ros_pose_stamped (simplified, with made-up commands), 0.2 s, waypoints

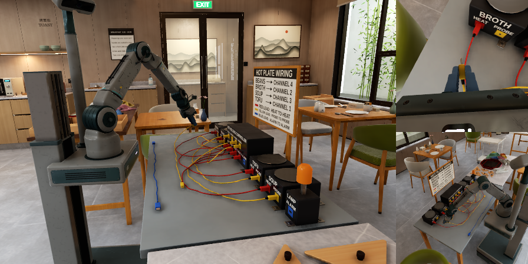R 474 486 100, 40 30 -87, 61 -80 0, 12. Base. Camera 434 -1094 441, 4 97 -24, 100 -5 -3
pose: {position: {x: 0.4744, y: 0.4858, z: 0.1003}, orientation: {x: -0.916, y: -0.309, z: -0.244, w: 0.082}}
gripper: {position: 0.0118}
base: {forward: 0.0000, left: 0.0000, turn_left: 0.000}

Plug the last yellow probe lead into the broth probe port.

pose: {position: {x: 0.5022, y: 0.4722, z: 0.0911}, orientation: {x: -0.939, y: -0.229, z: -0.251, w: 0.056}}
gripper: {position: 0.0000}
base: {forward: -0.0001, left: 0.0000, turn_left: 0.000}
